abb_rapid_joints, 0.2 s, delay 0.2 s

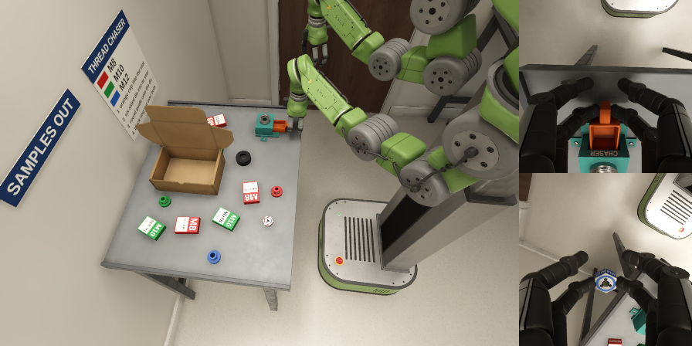R joints 40 -32 92 56 112 158 -48, 360 -433 985, 0 0 -100, -49 87 0, 40, tips 18 -28 146, 18 28 146, -18 19 145, -18 -19 145. L joints -51 10 54 34 39 -120 2, 408 -191 877, 4 1 -100, -1 100 1, 28, tips 18 22 146, 18 -22 146, -18 -12 144, -18 12 144. Torso joints 743. Camera 394 525 1703, 13 -51 -85, -99 -13 -7
T_ROB_R: MoveAbsJ [40.2,-32.1,92.2,56.1,111.7,157.6,-47.7], vmax, fine, tool0;
T_ROB_R: g_MoveTo 39.5;
T_ROB_R: Set_thumb [18.4,-27.7,146.2];
T_ROB_R: Set_index [18.4,27.8,146.4];
T_ROB_R: Set_middle [-18.4,19.4,145.3];
T_ROB_R: Set_ring [-18.4,-19.4,145.3];
T_ROB_L: MoveAbsJ [-50.8,9.8,53.9,34.4,38.9,-120.0,1.8], vmax, fine, tool0;
T_ROB_L: g_MoveTo 27.8;
T_ROB_L: Set_thumb [18.4,21.7,146.1];
T_ROB_L: Set_index [18.4,-22.1,146.3];
T_ROB_L: Set_middle [-18.4,-12.4,143.5];
T_ROB_L: Set_ring [-18.4,12.4,143.5];
Set_torso [743.1];

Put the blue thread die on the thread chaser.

T_ROB_R: MoveAbsJ [40.2,-32.2,92.3,56.1,111.7,157.6,-47.7], vmax, fine, tool0;
T_ROB_R: g_MoveTo 39.8;
T_ROB_R: Set_index [18.4,28.1,146.4];
T_ROB_R: Set_middle [-18.4,5.0,139.9];
T_ROB_R: Set_ring [-18.4,-5.0,139.9];
T_ROB_L: MoveAbsJ [-47.7,17.5,47.8,31.0,37.1,-116.8,-3.0], vmax, fine, tool0;
T_ROB_L: g_MoveTo 28.1;
T_ROB_L: Set_thumb [18.4,21.6,146.1];
T_ROB_L: Set_index [18.4,-22.4,146.4];
T_ROB_L: Set_middle [-18.4,0.9,137.2];
T_ROB_L: Set_ring [-18.4,-0.9,137.2];
